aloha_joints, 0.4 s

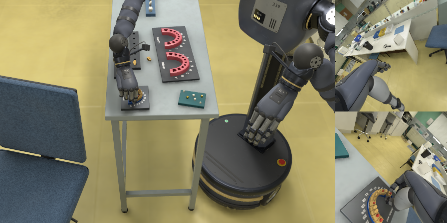R joints 73 53 -97 82 120 -38 -58, 565 -233 37, 3 7 -100, 42 90 8, 3, tips 15 33 124, 16 59 126, 7 44 69, -10 42 61, -21 40 55. L joints 60 48 -24 112 56 -108 34, 533 298 334, 0 0 -100, -100 0 0, 96, tips 15 12 123, 21 -106 124, 4 -106 125, -13 -107 122, -28 -104 102. Torso joints 746. Base. Camera 1223 611 1178, -47 -46 -75, -73 69 3
[1.040, 0.845, -0.416, 1.963, 0.970, -1.877, 0.595, 1.00, 0.015, 0.012, 0.123, 0.021, -0.106, 0.124, 0.004, -0.106, 0.125, -0.013, -0.107, 0.122, -0.028, -0.104, 0.102, 1.269, 0.931, -1.690, 1.430, 2.089, -0.671, -1.012, 0.03, 0.015, 0.033, 0.124, 0.016, 0.059, 0.126, 0.007, 0.044, 0.069, -0.010, 0.042, 0.061, -0.021, 0.040, 0.055, 0.746, 0.000, 0.000, 0.000]

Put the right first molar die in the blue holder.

[1.040, 0.844, -0.416, 1.962, 0.970, -1.877, 0.595, 1.00, 0.015, 0.012, 0.123, 0.021, -0.106, 0.124, 0.004, -0.106, 0.125, -0.013, -0.107, 0.122, -0.028, -0.104, 0.102, 1.269, 0.931, -1.690, 1.429, 2.088, -0.671, -1.011, 0.09, 0.015, 0.029, 0.124, 0.016, 0.063, 0.126, 0.006, 0.044, 0.068, -0.010, 0.042, 0.060, -0.021, 0.040, 0.054, 0.746, 0.000, 0.000, 0.000]
